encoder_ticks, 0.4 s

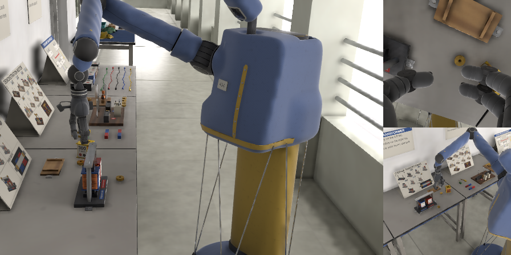R joints 124 39 -128 111 -66 19 -96, 727 -251 119, -1 1 -100, -29 -96 0, 39, tips 0 -32 159, 15 30 160, -15 29 160. Torso joints 627. Base. Camera 1590 1278 780, -65 -69 -33, -74 68 4
3460,2487,589,3307,1293,2269,957,39,0,-32,159,15,30,160,-15,29,160,627,0,0,2048

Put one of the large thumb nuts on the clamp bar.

3423,2516,594,3318,1293,2222,748,39,0,-32,159,15,30,161,-15,30,160,627,0,0,2048
